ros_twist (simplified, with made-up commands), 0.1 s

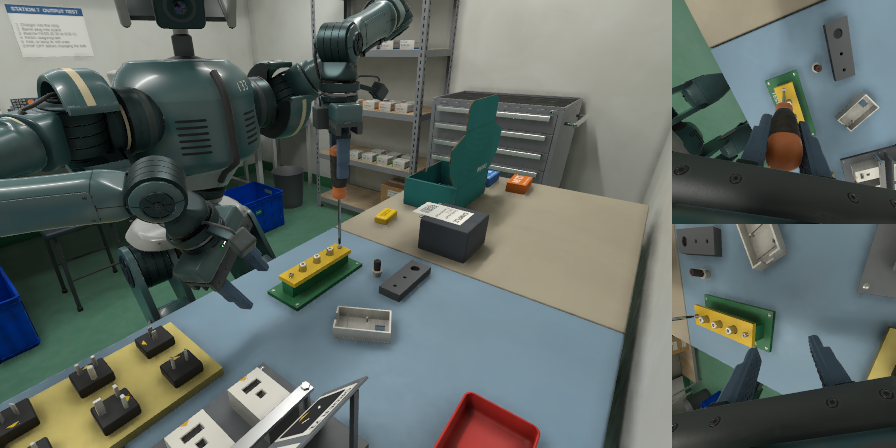R 370 -140 89, 3 49 -87, 36 -82 -45, 56. L 350 93 211, 0 -1 -100, 85 -53 0, 29. Base. Camera 775 -405 413, -59 68 -43, 76 65 -1

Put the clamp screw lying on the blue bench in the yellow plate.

right_twist: {linear: {x: 0.000, y: 0.000, z: 0.000}, angular: {x: 0.00, y: 0.00, z: 0.00}}
right_gripper: {position: 0.056}
left_twist: {linear: {x: 0.003, y: -0.004, z: -0.020}, angular: {x: 0.06, y: -0.01, z: 0.57}}
left_gripper: {position: 0.000}
cmd_vel: {linear: {x: 0.000, y: 0.000}, angular: {z: 0.00}}
